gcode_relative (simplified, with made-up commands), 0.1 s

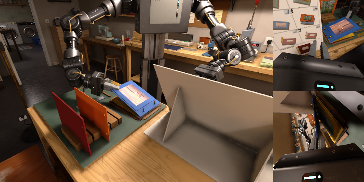R 531 -368 82, 30 93 -23, -22 -16 -96, 4. L 665 -68 135, 20 -86 -48, -98 -14 -15, 15. Base. Camera 1156 -391 413, -86 17 -48, 19 98 0

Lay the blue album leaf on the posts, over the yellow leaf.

T1 G91 G1 X-0.5 Y0.1 Z-1.1 A-0.6 B-0.1 C-0.2 S0.0
